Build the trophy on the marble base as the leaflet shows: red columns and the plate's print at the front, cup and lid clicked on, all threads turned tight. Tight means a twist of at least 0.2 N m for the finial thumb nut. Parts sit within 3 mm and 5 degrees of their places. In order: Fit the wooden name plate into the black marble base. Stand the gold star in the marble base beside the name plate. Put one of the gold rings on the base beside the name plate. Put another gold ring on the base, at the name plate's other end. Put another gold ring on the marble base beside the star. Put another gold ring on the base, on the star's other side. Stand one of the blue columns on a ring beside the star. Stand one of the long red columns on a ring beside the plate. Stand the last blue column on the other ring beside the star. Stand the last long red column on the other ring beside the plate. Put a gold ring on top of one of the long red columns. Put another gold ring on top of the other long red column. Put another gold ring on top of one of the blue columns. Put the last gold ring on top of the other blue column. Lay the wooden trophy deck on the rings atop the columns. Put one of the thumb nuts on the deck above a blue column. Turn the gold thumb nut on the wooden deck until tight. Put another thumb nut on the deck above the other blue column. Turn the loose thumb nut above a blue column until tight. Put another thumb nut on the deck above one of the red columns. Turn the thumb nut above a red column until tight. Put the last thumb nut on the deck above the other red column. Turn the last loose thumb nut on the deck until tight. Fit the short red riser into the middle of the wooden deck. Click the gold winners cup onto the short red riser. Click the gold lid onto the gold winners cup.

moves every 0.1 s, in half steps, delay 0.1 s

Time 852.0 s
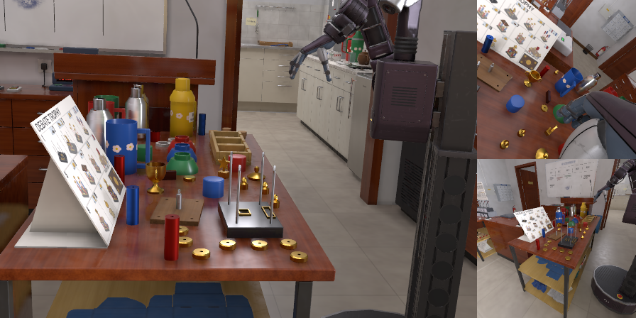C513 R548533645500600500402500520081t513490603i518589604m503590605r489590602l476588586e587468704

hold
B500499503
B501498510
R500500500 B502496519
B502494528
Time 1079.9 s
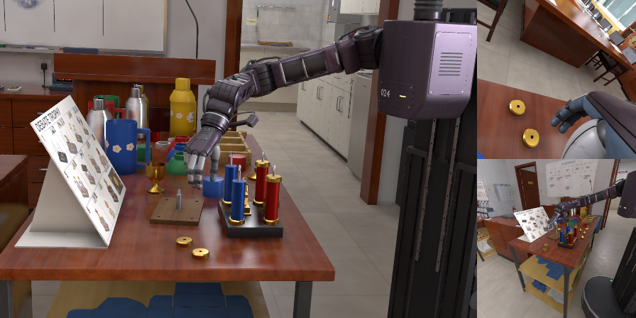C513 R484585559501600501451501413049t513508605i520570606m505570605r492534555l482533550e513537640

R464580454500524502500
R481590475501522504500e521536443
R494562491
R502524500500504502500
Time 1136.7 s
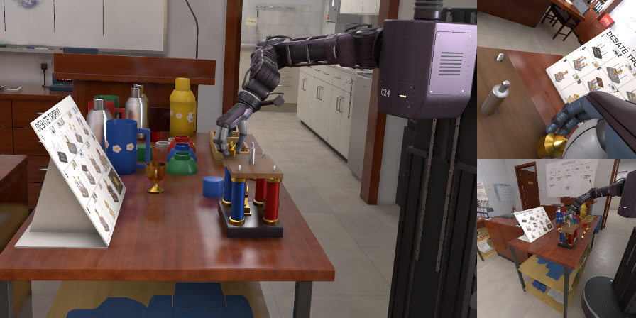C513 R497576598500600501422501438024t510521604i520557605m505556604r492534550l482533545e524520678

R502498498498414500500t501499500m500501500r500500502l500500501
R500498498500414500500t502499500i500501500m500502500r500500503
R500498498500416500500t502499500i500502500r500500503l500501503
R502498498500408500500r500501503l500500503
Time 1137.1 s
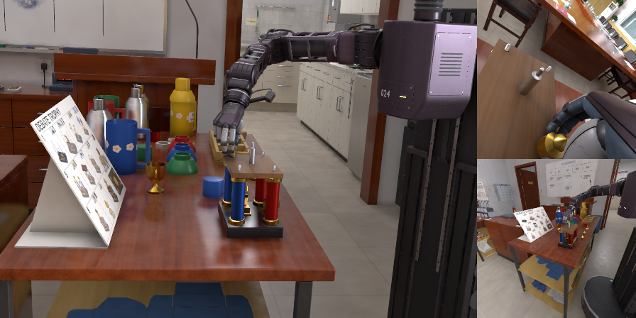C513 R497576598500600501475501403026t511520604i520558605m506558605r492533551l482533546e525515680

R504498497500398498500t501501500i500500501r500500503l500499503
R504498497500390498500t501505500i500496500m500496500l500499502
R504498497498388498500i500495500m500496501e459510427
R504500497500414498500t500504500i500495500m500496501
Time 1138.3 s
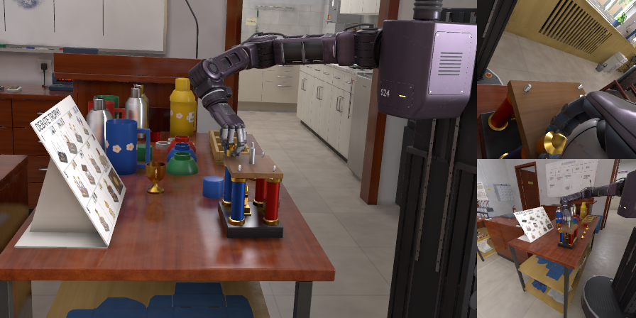C513 R497576598500600501566501425018t513524604i521554605m505554604r492534552l482533547e516518666

R502500498500604502500r500500498l500500498e536480560
R502500498500596500500
R502500498498590500500t502520493i497491497r500501498l500501498
R502500498498586500500
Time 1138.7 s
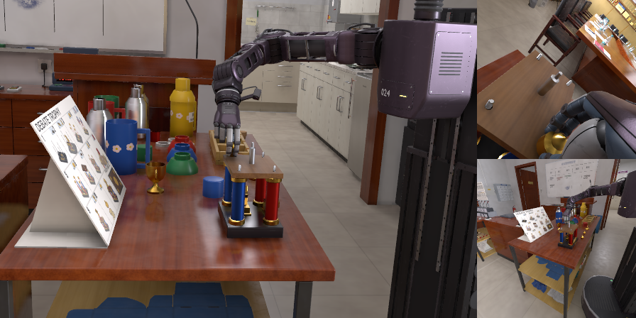C513 R497576598499600501499501400017t512524604i521554605m505554604r492533550l482533545e523515678

R502500498500586500500e513522514
R500500498500590500500t504520493r499501499l500501499
R500500498500600500500
R500498498498598500500t503513496i499494498m500495498
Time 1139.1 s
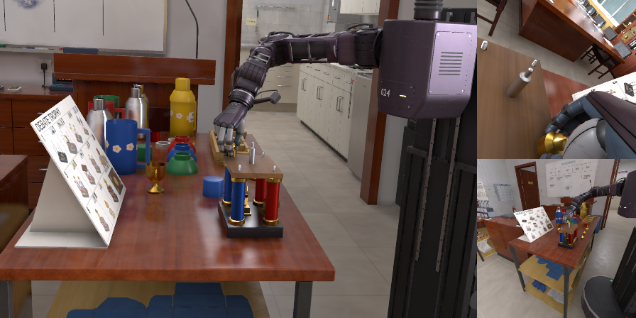C513 R497576598500600501447501415017t511524604i520554605m504554605r492534548l482534543e526518681

R498498498498576502500t500503500i500498500m500499500r501500500l500499500
R498498498500536502500t499498500i500501500m500502500r501499501
R500500498502468500500t500497500i500504500m500504500e509488513
R502502500504418497500t501497499i500505500m500505500
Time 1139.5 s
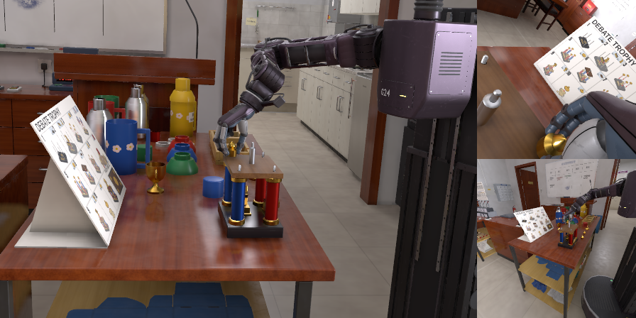C513 R497576598499600499409499459020t510522605i520555605m504555605r492535548l482534543e522522676

R502500502502402500500i500503500m500502500e520470531
R500500500500406500500m500501500l500500501
R500500498500412500500t501499500i500501500r499500503
R498498498500416500500m501501500l501499504
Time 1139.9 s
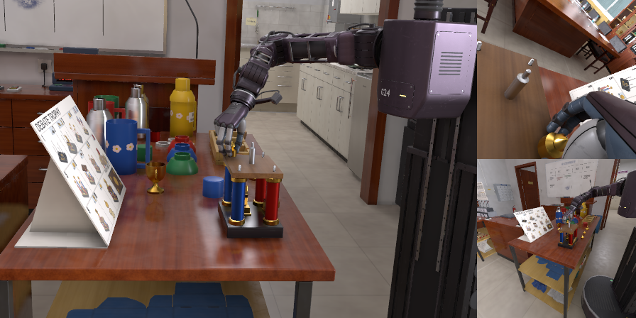C513 R498576598500600501443501418027t511519604i520559605m504559605r492534548l482534543e525517681

R500498498500414500500r500499503
R502498498500408500500r500499503
R502500498500396498500t501502500i500497500m500497500r500500504l500500504
R504498497500388498500t501504500i500496500m500496500l500500503e461510436
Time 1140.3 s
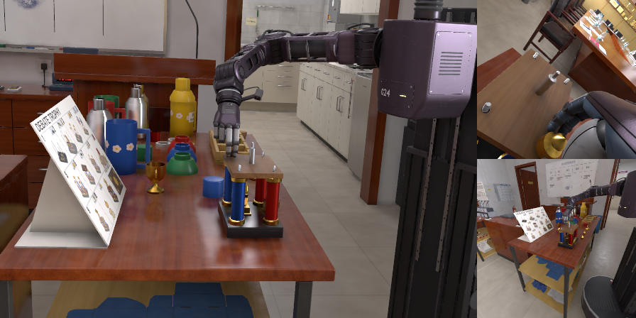C513 R497576598499600501510501401029t512518604i520560605m505560605r492533552l482533547e523516677

R504498497500388498500i500496500m500496500
R504498497500422500500t500503500i499496500m500496500
R504498499500470500500t500499500i499500500m500501500
R504500501502528500500t500507499i499498499m500498499r500500499l500500499
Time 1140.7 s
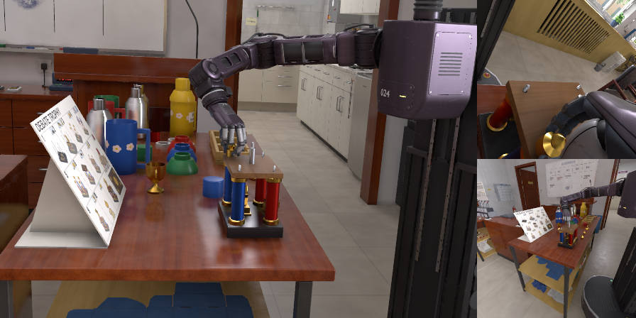C513 R497576598500600500570500429022t513521604i520556605m505555605r492534555l482533550e516519664

R502500500502574502500t501515496i499494498m500495498r500500497l500500498
R502500500500600502500t502520494i499491497m500492497e536484566
R502498500498606502500t502516495i499492498r500500497l501500498
R502498500498598500500t502517495i499492498l501501498
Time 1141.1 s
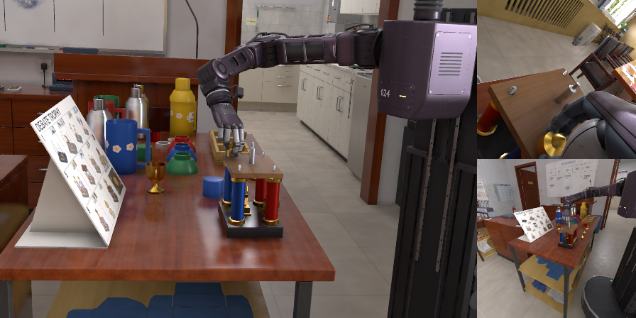C513 R497576598499600501539501408019t512523604i520554605m505554604r492534553l482533548e520517672

R502500498500590500500r500500498
R502500498500586500500m499492497r500500498l500500498
R502498498498586500500r500500498l500500498
R502500498498588500500
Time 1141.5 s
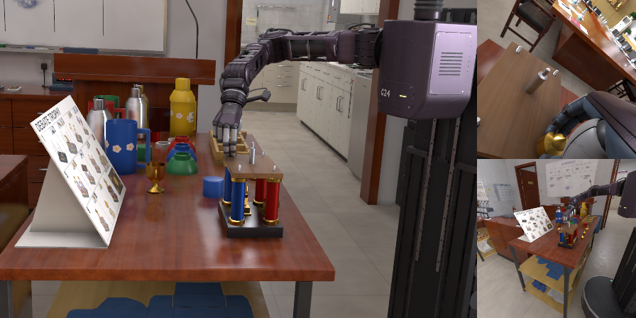C513 R497576598500600501480501402018t512523604i520554605m506554604r492534551l483534546e525515680

R500500498500594500500t504520494i499490497m500490497r500501498l500500498
R500498498500600502500t503516496i499492498m500492498
R500498498500582502500t501506499i499497499m500497499r499500500l500501500
R500498498500552502500t500499500i499501500m500501500r500499501l500500501
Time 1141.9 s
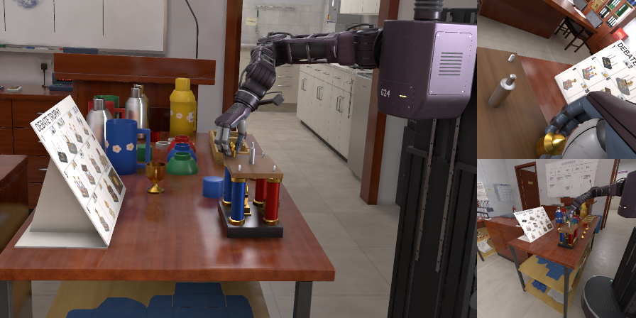C513 R497576598500600500419500442018t511523604i520553605m505554605r492534548l482534544e523518678

R500500498502490500500t500498499i500504500m500503499
R502502500502428500500t501498499i500504500m500504499
R502500502502404500500e523470536
R502498502500406500500
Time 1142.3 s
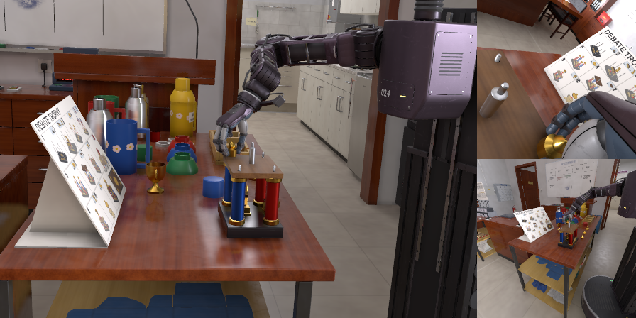C513 R497576598500600501420501440024t511520604i520557605m505557604r492533549l482534544e524519678

R500498498500412498500t500499501i500502501m500501501r500500502l500500501
R499498496500416500500t501499501i500502500m500501501l500499503
R500498498498418500500m500501501r500501504
R500500500500412500500i500501500
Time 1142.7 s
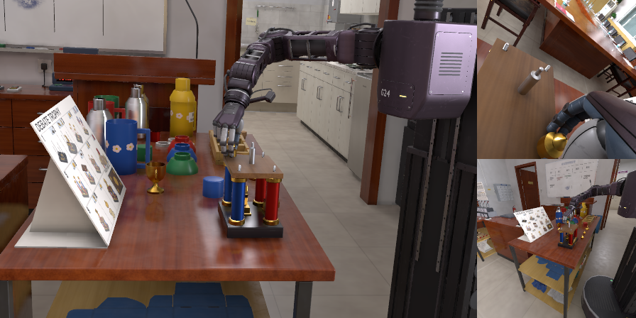C513 R497576598500600501473501404028t512518604i520559605m505559605r492533551l482533546e525514680

R502498498500402500500m500501500r500501503l500500501
R503498495500392498500t500505500i500496500m500495500r500500502l500500503
R503498495500388498500
R504498497500406498500t500505500i500495500m500495500
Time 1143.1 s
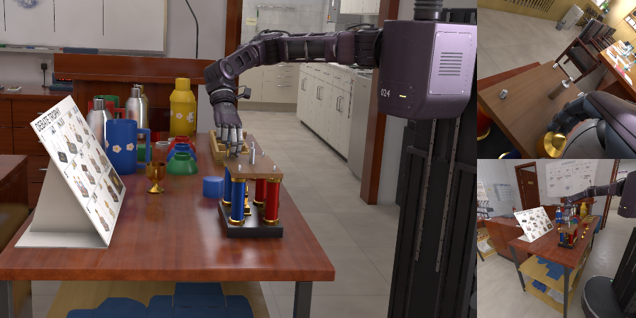C513 R497576598499600501531501405029t512518604i520560605m505560605r492534554l482533548e519517672

R504498499500450500500t500501500i500501500m501500500
R504500499500504500500t501508498i500498499m500498499l501500499e500494502
R504500501502556502500t501515495i499494498m500495497r500500497l501500498
R502500500502592502500t502516495m499494497
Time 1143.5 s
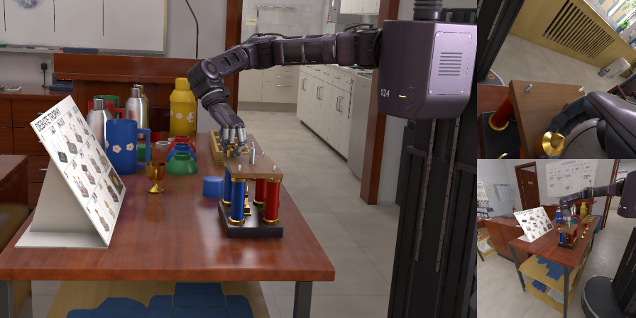C513 R497576598500600500572500430021t512522605i520556605m505555605r492534555l482533550e516518665

R504498499500606500500t503516495i499493498l501500498
R504498499498602500500t504517495i499492498m500493498r500500498l501500498
R504498497498592502500t504518494r499500498e526478540
R504498497500586500500t504519494i499491498m500492497r499500498l500500498
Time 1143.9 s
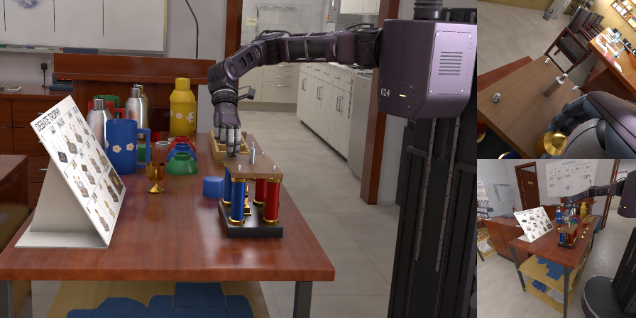C513 R497576598500600501511501401017t511524604i520555605m505554604r492534552l483533547e522516677

R505498497498584500500r500500498l500500498e518510521
R504500497498586500500
R504498497498592502500r500501498l500501498e501530496
R503498495500600502500
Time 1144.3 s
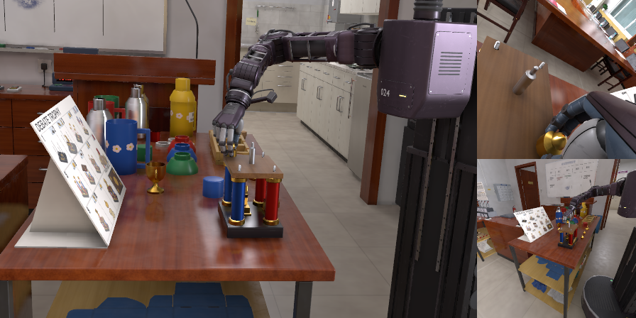C513 R497576599501600501451501413017t510524604i520554605m505553604r492534550l483533545e526516681

R501498496498594502500t503511497i499495498m500495498r500500499
R501498496498570502500t500501500i500499500m500499500r500499501l500499501e477510468
R501498496498522502500t500498500i500502500m500502500
R501498496500456502500t500497500i500504500m500504500
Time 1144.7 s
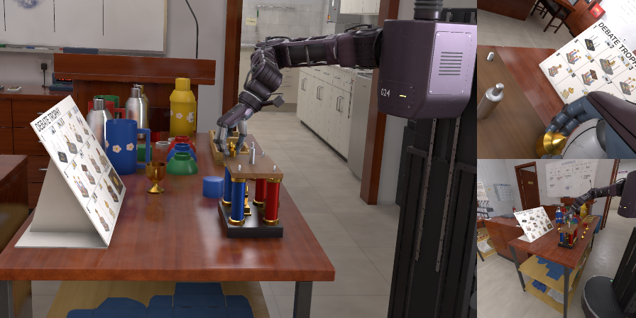C513 R497576599501600500409501458018t510523604i520555605m505554604r492534548l482533544e522521676

R502500498500412500500t501497500i500504500m500504500
R502498500500402500500e520474531
R502498498500408500500t501499500m500502500r500500502l501500501
R499498496498414500500t502499500i500501500r500500503
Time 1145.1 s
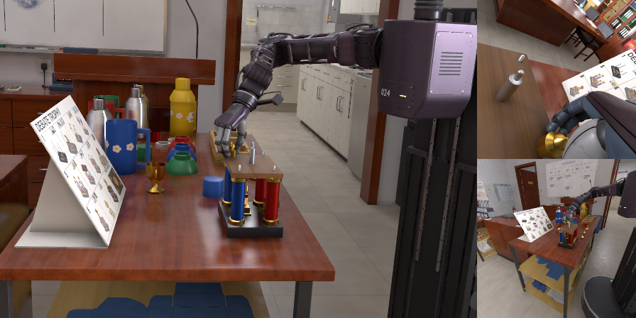C513 R497577599500600501439501421026t510519604i520558605m505558605r492534549l482532545e525517680

R500498498498416500500m500502500l500501503
R500498498500414500500l500500503
R502498498500404500500r500500502
R504498497500396498500t501505500i500496500m500496500r500500503l500500502e468510451
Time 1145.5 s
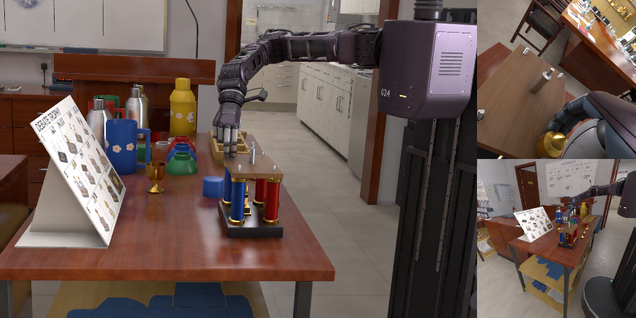C513 R497577598500600501497501400028t512519604i520559605m505560605r492534552l482533548e524516678

R504498497498388498500l500500502
R504498497498394500500i499496500
R504498497500430500500t500499500i499497500m500496500
Rt500506499m500499500l500500499
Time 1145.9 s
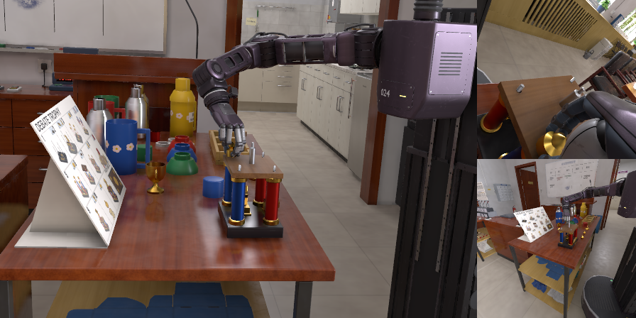C513 R497576598499600499567500426021t513522604i520556605m505556605r492533555l482533550e517519666

R504498501502496500500t501515496i499495498m500496498r500500498l500500498
Rt502521493i499491497m500493497l501500498
R504500499r500500497l501501498
Ri499490497m500492497l501501498
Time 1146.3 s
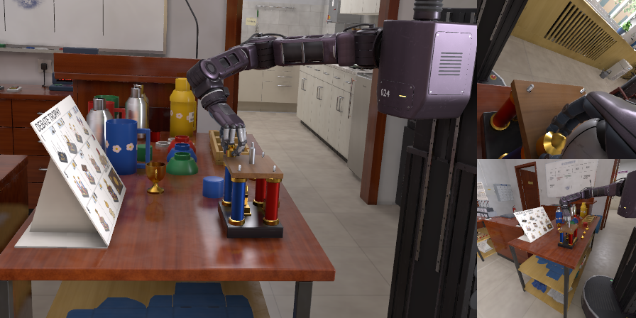C513 R497576598500600500575500434018t512524604i520556605m505554604r492533554l482533549e515519663

R506498499500522502500t502519494r500500498l500500498
R504498499500564502500i499490497r500500498l500500498e522486547
R504498499500594500500r500500498l500500498
R504498499500604500500
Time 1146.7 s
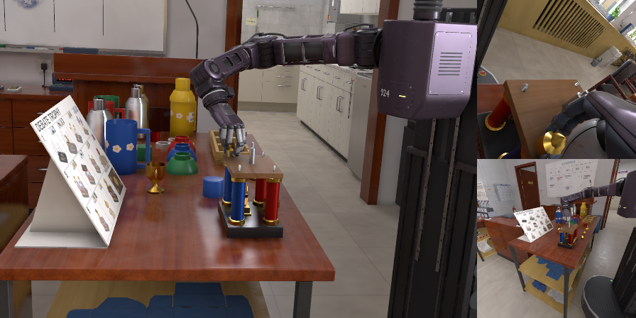C513 R497576598499600500560501420017t511524604i520555605m506553604r492533551l482533546e517518668

R502500498500600500500t505519494r500500498l500501498
R502500498500592500500
R504498497498586500500
R504500497498584500500t506519494r499501499l500501499e516506519
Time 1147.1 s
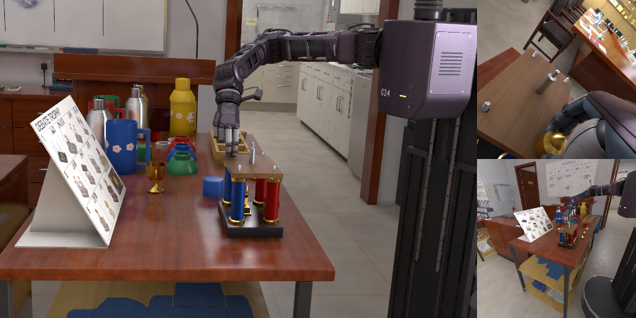C513 R497576598500600502493502400017t511524604i521554605m506553604r492533549l482534544e524515679

R504500497498586500500e510524508
R504498497500592502500
R501498496500600502500
R501498496498590502500t503510498i499495499m500496499
